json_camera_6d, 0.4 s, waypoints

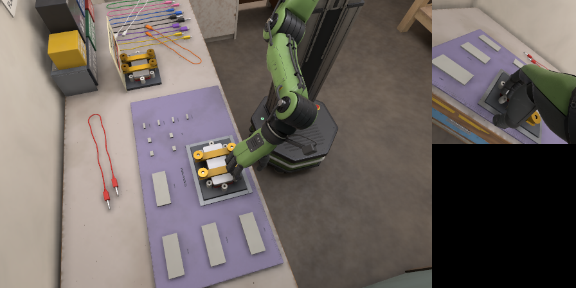R 90 74 714, 5 53 85, -95 30 -13, 46, tips 15 16 124, 21 77 125, 4 77 125, -11 83 122. Base. Camera 728, 1 -51 -86
{"arm": {"position": [0.090, 0.074, 0.714], "rotation": [0.323, 0.797, -0.511, -0.945, 0.299, -0.131], "gripper": 0.046, "thumb": [0.015, 0.016, 0.124], "index": [0.021, 0.077, 0.125], "middle": [0.004, 0.077, 0.125], "ring": [-0.011, 0.083, 0.122]}, "base": [0.000, 0.000, 0.000]}

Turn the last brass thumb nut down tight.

{"arm": {"position": [0.071, 0.041, 0.737], "rotation": [0.311, 0.825, -0.473, -0.950, 0.254, -0.181], "gripper": 0.046, "thumb": [0.015, 0.016, 0.124], "index": [0.021, 0.077, 0.126], "middle": [0.004, 0.077, 0.125], "ring": [-0.013, 0.076, 0.121]}, "base": [0.000, 0.000, 0.000]}
